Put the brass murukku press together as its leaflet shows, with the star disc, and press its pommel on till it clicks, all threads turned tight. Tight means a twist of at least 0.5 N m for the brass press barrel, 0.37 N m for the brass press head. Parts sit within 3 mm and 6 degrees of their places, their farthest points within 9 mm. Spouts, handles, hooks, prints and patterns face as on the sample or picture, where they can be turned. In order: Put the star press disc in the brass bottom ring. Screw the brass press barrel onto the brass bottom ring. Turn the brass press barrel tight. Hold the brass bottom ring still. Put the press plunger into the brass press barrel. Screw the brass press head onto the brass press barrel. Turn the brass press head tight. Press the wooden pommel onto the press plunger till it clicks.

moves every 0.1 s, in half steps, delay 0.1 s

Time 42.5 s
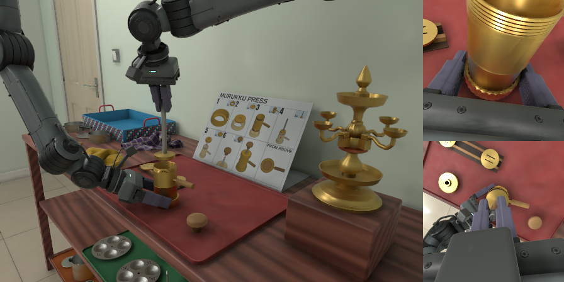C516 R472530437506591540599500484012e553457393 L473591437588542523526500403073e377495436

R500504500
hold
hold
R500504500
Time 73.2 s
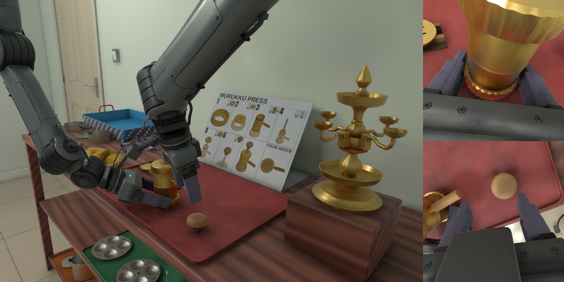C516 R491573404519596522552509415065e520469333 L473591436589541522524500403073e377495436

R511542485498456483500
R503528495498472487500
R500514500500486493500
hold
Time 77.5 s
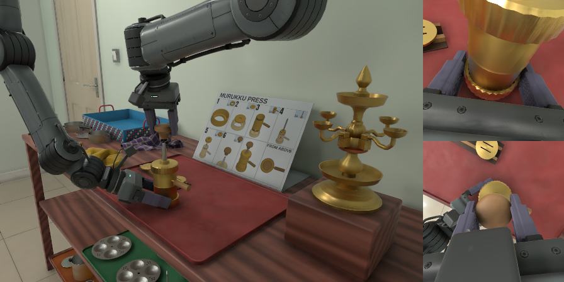C516 R472544437505594535599500485046e523479352 L473591437588541522524500403073e377495436

R500500500
R499504502
R499508502
R500508500
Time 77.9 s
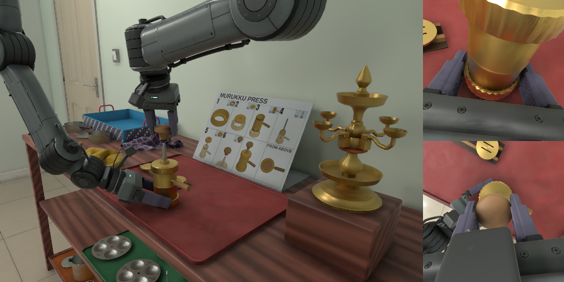C516 R471545437505594535599500485046e523479352 L473591437588541522524500403073e377495436

R500508500
R500510500e501498498
R500510500e501498498
R501510498e498500496
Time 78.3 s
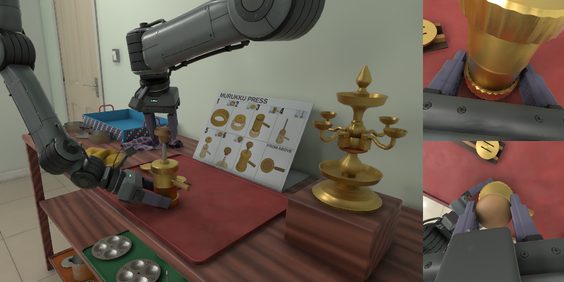C516 R471547437505594535599500485046e522479351 L473591437588541522524500403073e377495436

R498510499e496502495
R500510500e498500496
R502510501e498500496
R503510499e498500496
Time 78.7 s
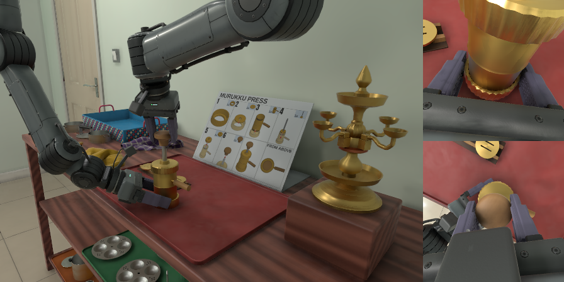C516 R471549437505594535599500485046e521479351 L473591437588541522524500403073e377495436

R501510498e498502496
R500508500e497502498
R500508500e498500499
R500510500
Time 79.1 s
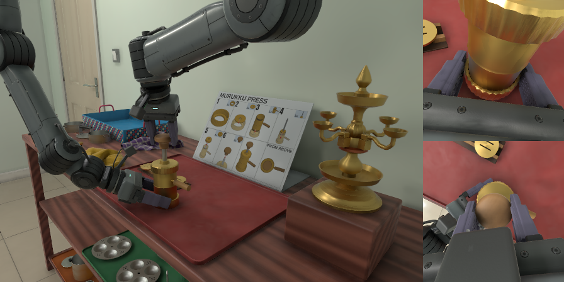C516 R471551437505593535599500485046e521479350 L473591437588541522524500403073e377495436

R500500500 L500500500500500500500
R501500498
hold
hold
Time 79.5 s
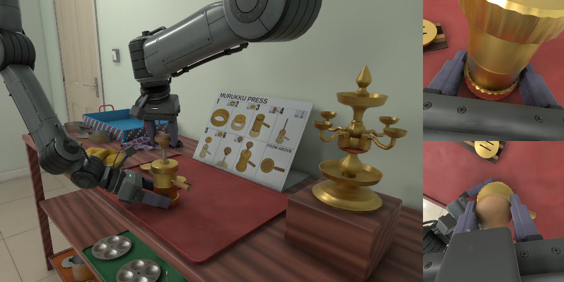C516 R471551437505593535599500485046e521479350 L473591437588541522524500403073e377495436

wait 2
R501506498
R501512498
R501518498
R501526498
R501530498
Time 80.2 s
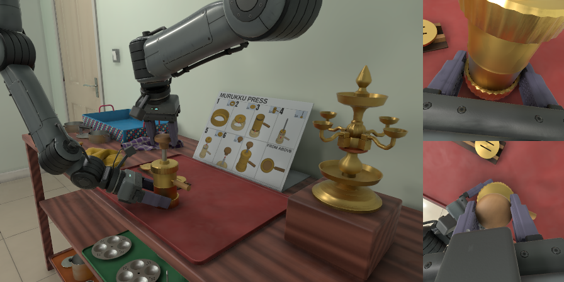C516 R471552437505593536599500485046e521479350 L473591437589541522524500403073e377495436

R501534498
R501536498
hold
R502530497
R502522497
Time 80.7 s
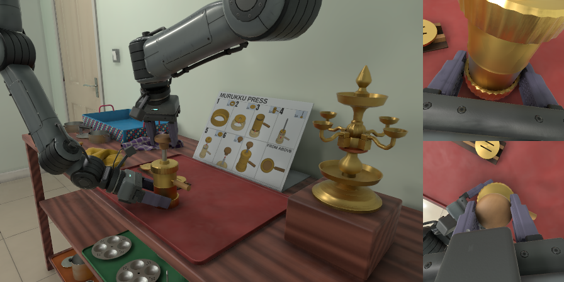C516 R471552438505593536599500485046e520479350 L473591437588541522524500403073e377495436

R501514498
R501504498
R501496498
R501492498
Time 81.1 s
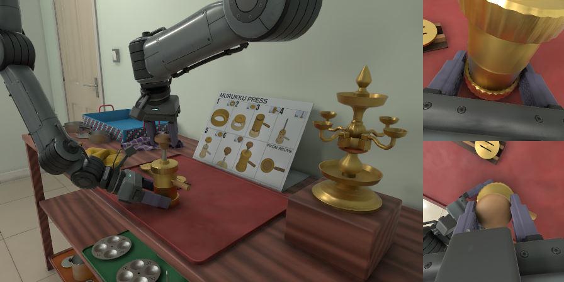C516 R471552438505593536599500485046e521479350 L473591437588541522524500403073e377495436

R501490498
hold
hold
hold
